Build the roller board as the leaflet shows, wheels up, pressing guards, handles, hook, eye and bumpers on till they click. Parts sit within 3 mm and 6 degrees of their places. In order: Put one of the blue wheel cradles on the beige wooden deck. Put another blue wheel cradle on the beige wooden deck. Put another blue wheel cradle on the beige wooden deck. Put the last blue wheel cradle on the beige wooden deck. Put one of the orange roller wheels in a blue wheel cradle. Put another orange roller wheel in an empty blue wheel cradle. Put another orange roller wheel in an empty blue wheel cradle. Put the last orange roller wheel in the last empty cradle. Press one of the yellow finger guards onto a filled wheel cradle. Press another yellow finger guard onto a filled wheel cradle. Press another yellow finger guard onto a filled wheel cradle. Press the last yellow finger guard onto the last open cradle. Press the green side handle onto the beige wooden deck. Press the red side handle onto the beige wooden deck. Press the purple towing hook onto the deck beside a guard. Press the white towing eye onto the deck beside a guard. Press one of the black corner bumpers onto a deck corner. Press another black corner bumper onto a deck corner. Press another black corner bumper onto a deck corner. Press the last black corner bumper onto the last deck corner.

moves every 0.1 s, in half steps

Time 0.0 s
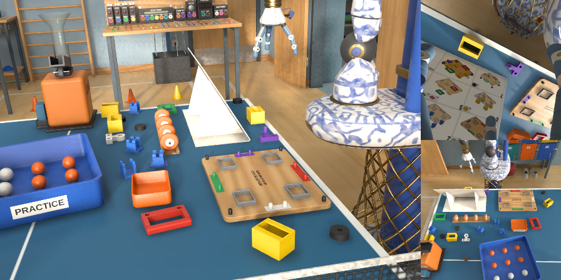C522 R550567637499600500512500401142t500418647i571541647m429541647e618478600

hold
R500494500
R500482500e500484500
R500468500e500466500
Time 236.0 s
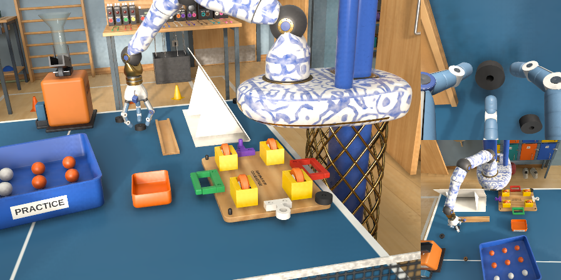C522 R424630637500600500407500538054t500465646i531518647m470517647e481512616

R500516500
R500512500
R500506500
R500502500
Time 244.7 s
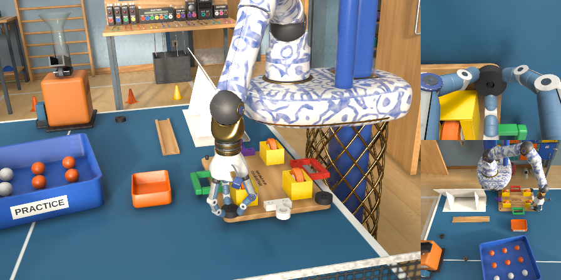C522 R507629472500600501406499535032t500476645i519512645m478513645e534504517

hold
Rt500519492i477487487m525486487
Rt500501500i499500500m501500500
Rt500499500i501500500m499500500
Rt500499500m499500500
Rt500499500i500500499m499500500
Rt500498500i501501500m498501500
Rt500493500i507504501m494504500
Rt500492500i509505501
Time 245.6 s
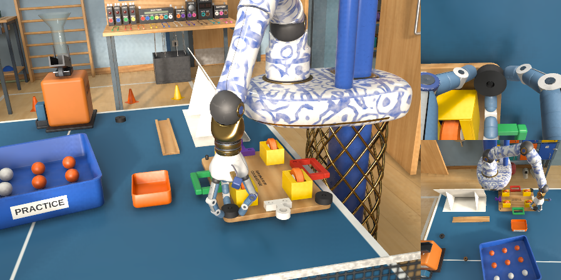C522 R507629472500600501406499535040t500471646i523514645m475514646e534504517

Rt500495501i507504501
Rt500499501i503502501m498501501
R497486502500498500500
R489462505500494500500
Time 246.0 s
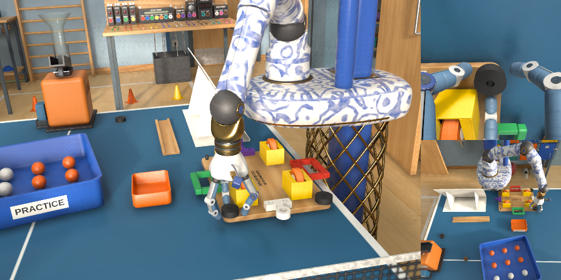C522 R506628472500600501406499535054t500465647i531518647m470518647e534503518

R468448517500486500500
R438452533500474500500
R416462543501466497500
R411472546501464497500
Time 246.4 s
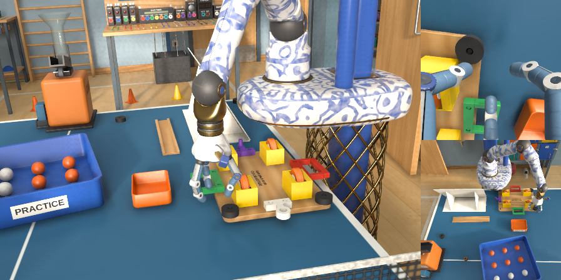C522 R494618478500600501402500518054t500465647i531518647m470517647e526496524

R416480543500462500500
R421482540500462500500
R422484539500462500500
R423484540500462500500
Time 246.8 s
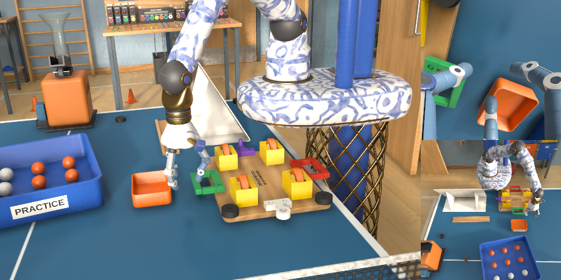C522 R477614487500600500400500490054t500465647i530518647m470517647e515495532

R422484539500462500500
R424484537500462500500
R421484540500462500500
R417482545500462500500
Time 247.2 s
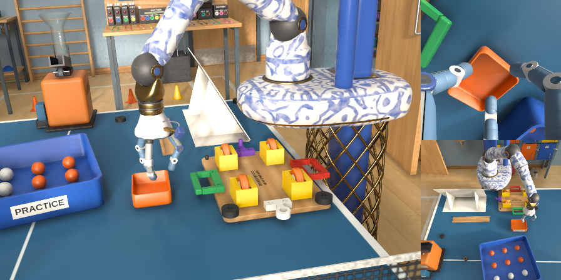C522 R460610495500600500407500462054t500465647i530518647m470517647e504496540

R411482546500462500500
R405484548500464500500
R414494541500472500500
R433506533501484502500
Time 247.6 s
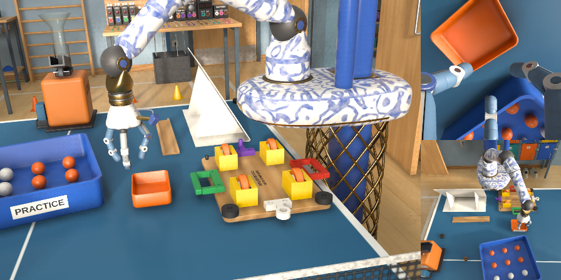C522 R443607504500600500419500442054t500465647i530518647m470517647e494502548

R460512520
R484506509500498500500
hold
hold
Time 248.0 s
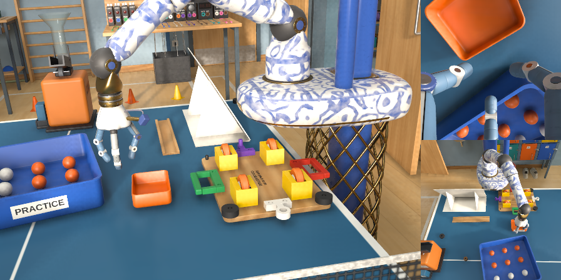C522 R435609507500600500422500438054t500465647i530518647m470517647e491505550

hold
B499498500
B495494500
B490487500
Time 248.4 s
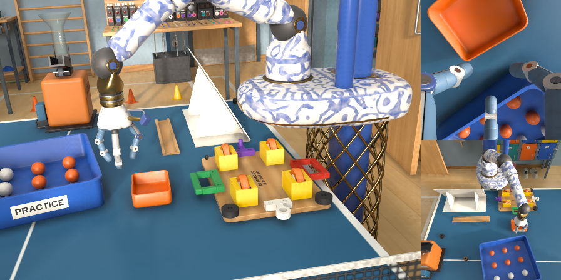C522 R436609509500600500422501438054t500465647i530518647m470517647e492505551

B485480500
B481474500
B477469500
B473464500
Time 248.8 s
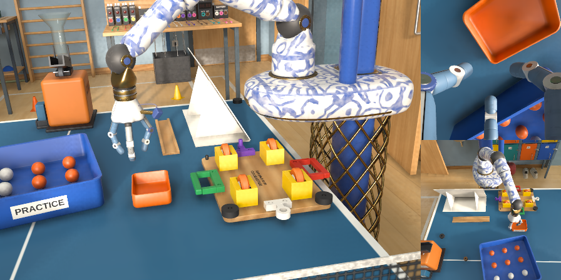C522 R442609520500600500422501438054t500465647i530518647m470517647e498505562

B470460500
B468458500
R500500500 B467456499
B467456499
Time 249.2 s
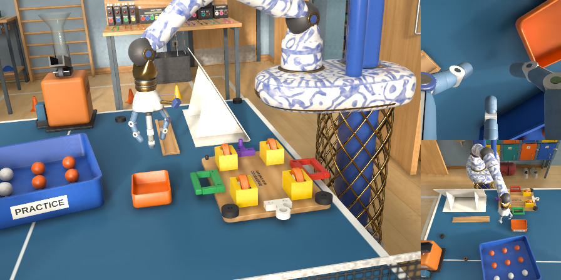C522 R452609540500600500422500438054t500465647i530518647m470517647e508505582

B467456500
B468458500
B471461500
B474465500
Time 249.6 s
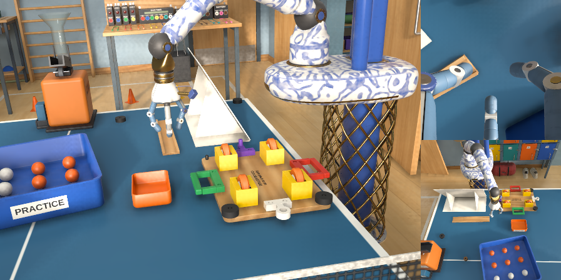C522 R464609562500600500422500438054t500465647i530518647m470517647e519505602

B477469500
B481475500
B486481500
B491488500
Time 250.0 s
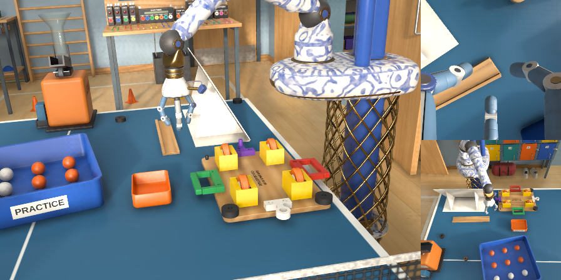C522 R469609573500600500422500438054t500465647i530518647m470517647e525505615

B496494500
B502494500
B507487500
B513475500
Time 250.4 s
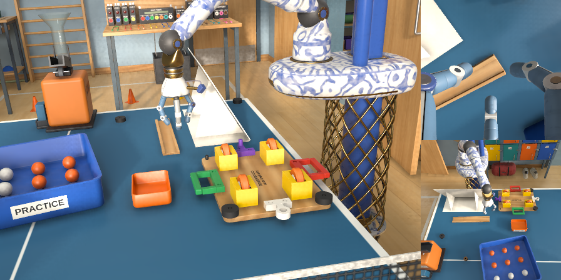C522 R467609577500600501422500438054t500465647i530518647m470517647e524505618

B518464500
B522456500
B525449500
B528445500
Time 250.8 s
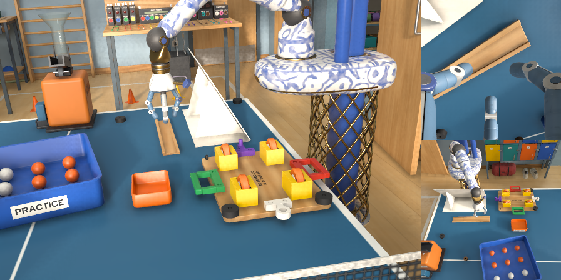C522 R455609595500600500422500438054t500465647i530518647m470517647e512505634

B529442500
B529442500
B529443500
B527447500
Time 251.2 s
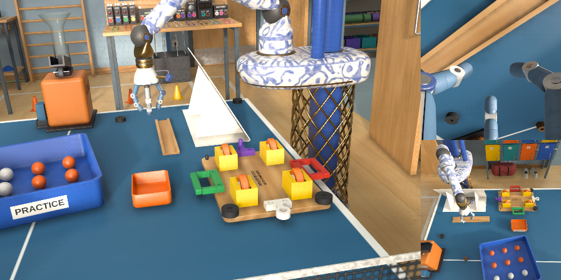C522 R438609617500600500422500438054t500465647i530518647m470517647e496505657

B523453500
B519461501
B515470501
B510481500
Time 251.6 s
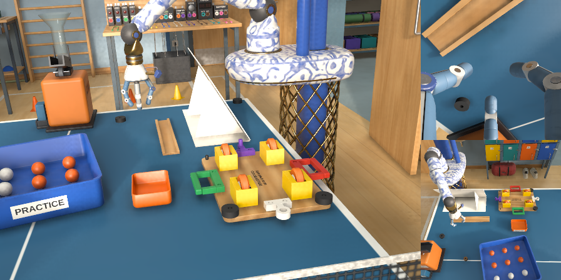C522 R429609630500600500422500438054t500465647i530518647m470517647e485505672

B504491499
hold
hold
hold
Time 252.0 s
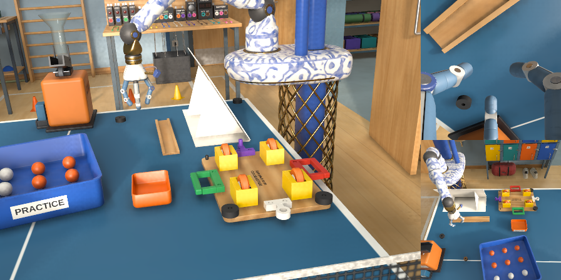C522 R428609632500600500422500438054t500465647i530518647m470517647e483505674

hold
hold
hold
R483508521500492500500
R464516544500484500500
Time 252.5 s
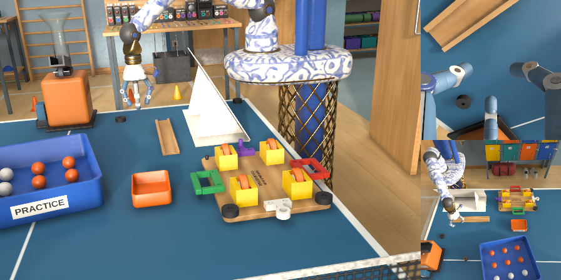C522 R426610634500600500423500436054t500465647i530518647m470517647e483506675

R451524563500474500500
R443528573500466500500
R441530574500462500500
R440530575500462500500
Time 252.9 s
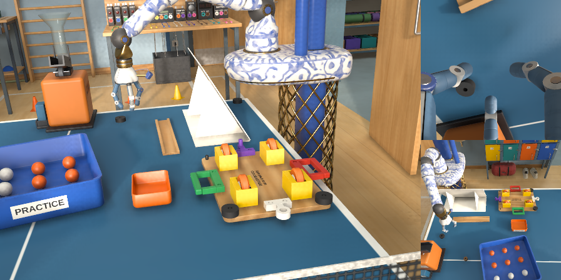C522 R416615646500600500437501422054t500465647i530518647m470517647e475513684

R441532574498464501500
R440536575498466501500
R451538560500476500500
R468536539501488502500
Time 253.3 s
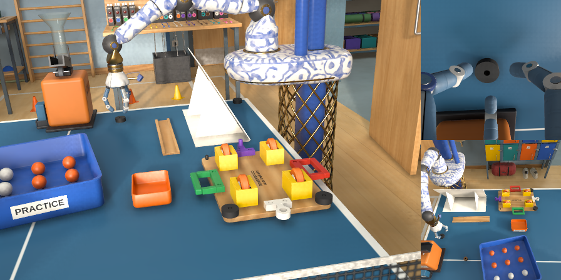C522 R402623663501600500460500408054t500465647i530518647m470517647e469525693

R485522517
hold
R500500500
hold
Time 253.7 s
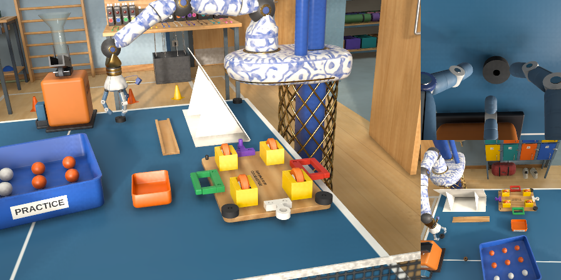C522 R400626665500600500462500408054t500465647i530518647m470517647e468528694

R501502497
R503508491
R506516484
R503520486
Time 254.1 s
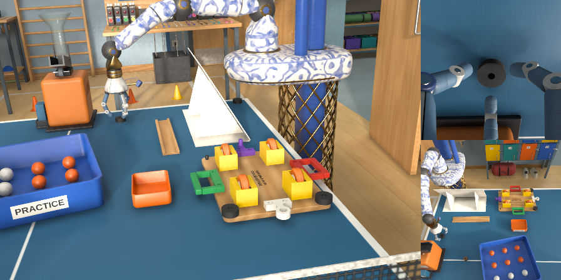C522 R401628663500600500462500408054t500465647i530518647m470517647e468529692

R501520494
R500518500
R500512500
R500506500
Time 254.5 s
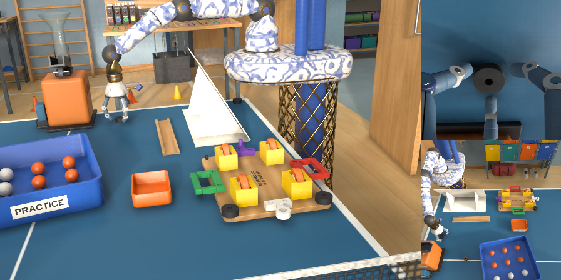C522 R401632662500600500462500408054t500465647i530518647m470517647e468533692

hold
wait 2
Rt500505500i495497500m505497500
hold
Rt500505500i495497500m505497500
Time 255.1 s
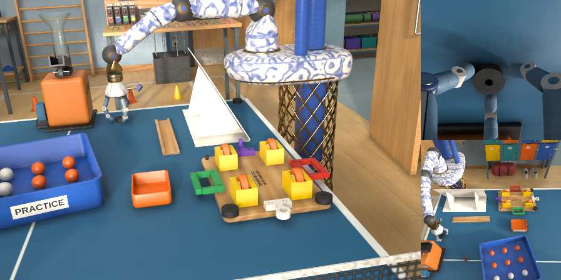C522 R401632662500600500462500408047t500469647i527516647m473516647e468533692

Rt500505500i495497500m505497500
Rt500505500i495497500m505497500
Rt500505500i495497500m505497500
Rt500500499i495497500m500500499
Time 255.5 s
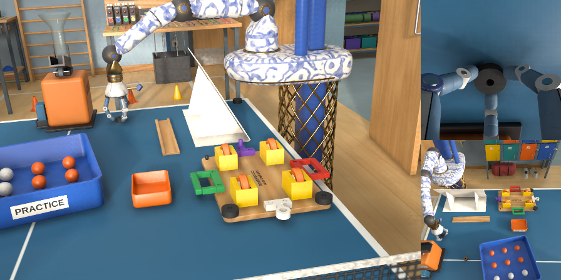C522 R401632662500600500462500408037t500473647i522513647m477514648e468533692

Rt500508497i491494496m510494496
Rt500523490i474485484m528484484
Rt500529486i468481477m534480477
R502484499500494500500
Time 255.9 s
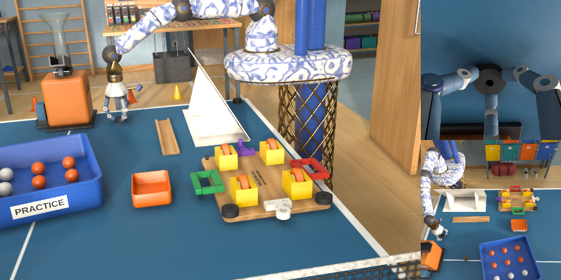C522 R401632662500600500462500408033t500474646i520512646m479513647e468533692

R504454495500486500500i470481479m532480478
R513434477500466500500
R529434451500442500500
R541448426499426498500t500529484i469480477m533479476
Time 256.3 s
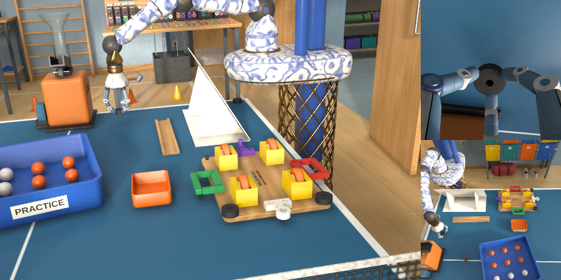C522 R404621657499600500486500401033t500475646i519512646m479513646e470522691

R549468413501422497500t500532482i465478473m537477472
R547492417502436499500t500535479i462476468m540475467
R537510434500460500500t500536477i461475465m541474464
R524514457500482500500t500534480i463476469m539475468
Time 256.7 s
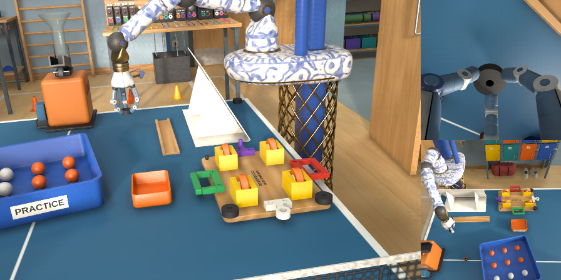C522 R413617642500600500529500404032t500475646i519512646m479513646e473519684

R510508483t500529485i469479477m533478476
Rt500526487i471480480m531479479
R499500503497500499500i471480479
R500500500t500527486
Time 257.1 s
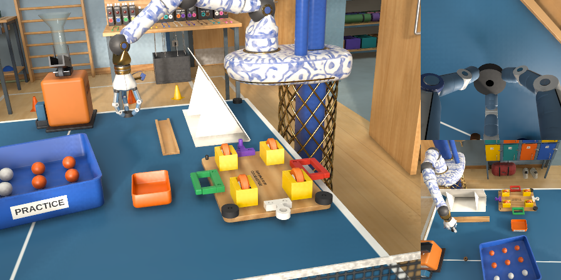C522 R415619639500600500533500406033t500475646i519512646m479513646e474520683

hold
B499501500
B498504500
B495508500
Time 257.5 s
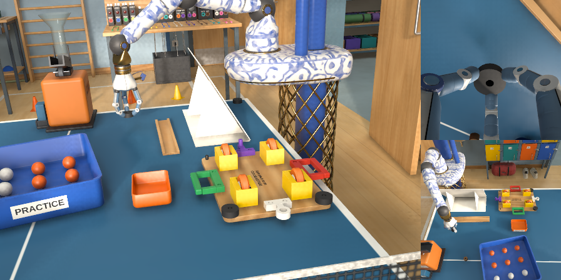C522 R416619638500600499533499406033t500475646i519512646m479513646e474520682

B492512500
B490516500
B488520500
B485523501
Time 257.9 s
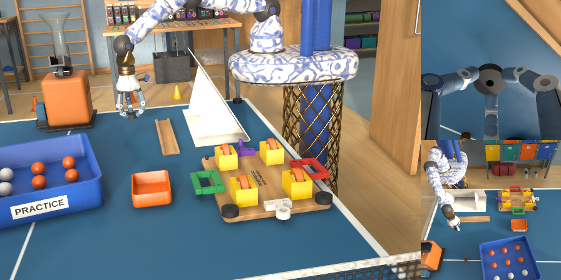C522 R420619633500600499533499406033t500475646i519512646m479513646e479520677

B483526501
B481530501
B479533500
B478535500
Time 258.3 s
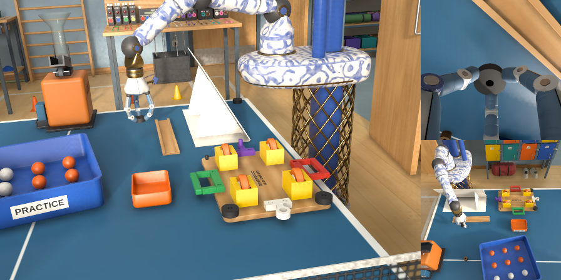C522 R429619622500600499533499406033t500475646i519512646m479513646e489520665

R501498502 B477537501
Ri471479479m530478479 B475539501
B474539501
B474540500
